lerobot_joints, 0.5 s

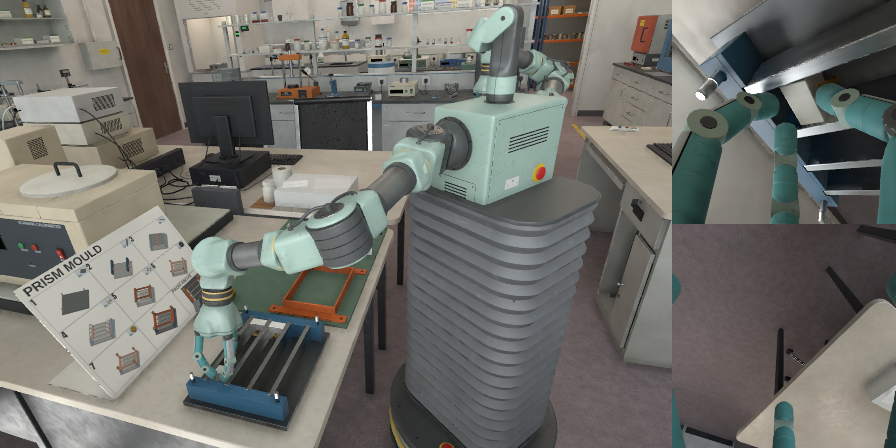R joints 107 66 -65 134 -114 147 153, 284 -299 373, 0 0 -100, 72 70 0, 142, tips 0 -82 147, 71 41 147, -71 41 147. L joints 101 118 -118 86 -138 90 -102, 63 762 66, -20 22 -95, 61 -73 -30, 26, tips 0 34 146, 13 -5 148, -15 -7 149. Torso joints 352. Base. Camera -598 861 692, 76 -47 -44, -55 -84 -6
{"right_j1.pos": 106.8, "right_j2.pos": 65.9, "right_j3.pos": -64.9, "right_j4.pos": 134.3, "right_j5.pos": -114.1, "right_j6.pos": 147.1, "right_j7.pos": 153.5, "right_grip.pos": 100, "right_thumb_x.pos": 0.0, "right_thumb_y.pos": -81.8, "right_thumb_z.pos": 146.7, "right_index_x.pos": 70.7, "right_index_y.pos": 40.8, "right_index_z.pos": 146.7, "right_middle_x.pos": -70.7, "right_middle_y.pos": 40.8, "right_middle_z.pos": 146.7, "left_j1.pos": 101.2, "left_j2.pos": 118.2, "left_j3.pos": -118.1, "left_j4.pos": 86.0, "left_j5.pos": -138.4, "left_j6.pos": 90.3, "left_j7.pos": -102.0, "left_grip.pos": 19, "left_thumb_x.pos": 0.0, "left_thumb_y.pos": 33.6, "left_thumb_z.pos": 146.2, "left_index_x.pos": 12.9, "left_index_y.pos": -5.2, "left_index_z.pos": 148.4, "left_middle_x.pos": -14.6, "left_middle_y.pos": -6.7, "left_middle_z.pos": 149.3, "t1.pos": 351.7, "forward.pos": 0.0, "left.pos": 0.0, "turn_left.pos": 0.0}

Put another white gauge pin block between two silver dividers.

{"right_j1.pos": 106.8, "right_j2.pos": 65.9, "right_j3.pos": -64.9, "right_j4.pos": 134.3, "right_j5.pos": -114.1, "right_j6.pos": 147.1, "right_j7.pos": 153.5, "right_grip.pos": 100, "right_thumb_x.pos": 0.0, "right_thumb_y.pos": -81.8, "right_thumb_z.pos": 146.7, "right_index_x.pos": 70.7, "right_index_y.pos": 40.8, "right_index_z.pos": 146.8, "right_middle_x.pos": -70.7, "right_middle_y.pos": 40.8, "right_middle_z.pos": 146.8, "left_j1.pos": 95.1, "left_j2.pos": 116.1, "left_j3.pos": -118.8, "left_j4.pos": 88.0, "left_j5.pos": -143.3, "left_j6.pos": 87.6, "left_j7.pos": -93.6, "left_grip.pos": 14, "left_thumb_x.pos": 0.0, "left_thumb_y.pos": 33.5, "left_thumb_z.pos": 146.2, "left_index_x.pos": 9.0, "left_index_y.pos": -5.7, "left_index_z.pos": 146.4, "left_middle_x.pos": -8.5, "left_middle_y.pos": -6.1, "left_middle_z.pos": 146.2, "t1.pos": 351.4, "forward.pos": 0.0, "left.pos": 0.0, "turn_left.pos": 0.0}
